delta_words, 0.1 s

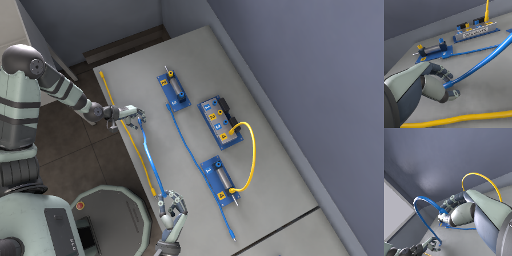R -40 699 33, -49 2 87, 87 -1 49, 8, tips 13 30 104, 21 50 106, 6 50 105, -8 35 47. L -173 984 338, 39 86 -32, -66 1 -75, 30, tips 13 -18 104, 20 -61 105, 5 -60 105, -8 -34 56. Base. Camera 1009, 4 95 31, 100 -5 0

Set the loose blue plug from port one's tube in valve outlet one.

R right 0 close 8t502519492i497490496m499491495r500500500 L up 1 away 2 tipaway 2 cw 8 tipleft 2t500500500i500500500r500501499 B500500500
